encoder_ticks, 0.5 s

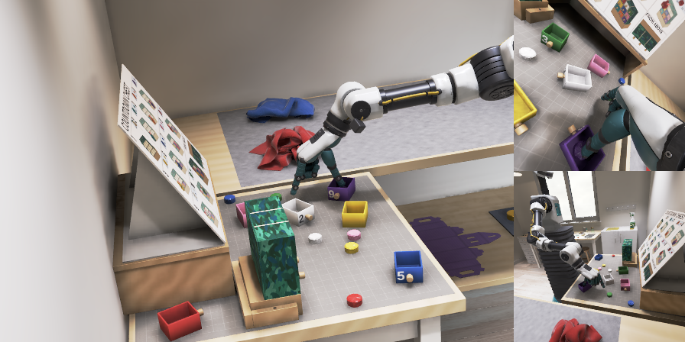R joints 12 47 68 50 -49 -6, 457 -597 34, 0 0 -100, 98 -19 0, 71, tips 15 -12 123, 16 105 124, 7 44 74, -10 40 66, -22 39 60. Torso joints 399. Base. Camera 1033 877 772, -26 -88 -40, -94 33 -11
2179,2588,2826,2612,1487,1979,71,15,-12,123,16,105,124,7,44,74,-10,40,66,-22,39,60,399,0,0,2048

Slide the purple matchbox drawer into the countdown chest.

2159,2619,2878,2621,1468,2020,71,15,-12,123,16,105,124,7,44,74,-10,41,66,-21,39,60,399,0,0,2048
